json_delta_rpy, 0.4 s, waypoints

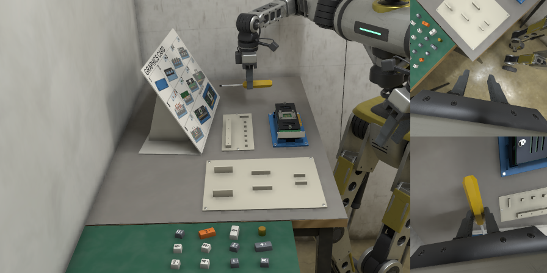R 226 -412 86, 0 0 -100, 51 86 0, 25. L 328 283 204, 20 -33 -92, -98 -6 -19, 42. Base. Camera 1094 933 722, -40 -79 -46, -87 48 -7

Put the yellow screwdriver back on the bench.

{"right": {"position": {"x": -63.9, "y": -127.0, "z": -1.5}, "rotation": {"roll": -0.2, "pitch": 0.1, "yaw": 0.0}, "grip": 0.00}, "left": {"position": {"x": 0.0, "y": 0.1, "z": 0.1}}}
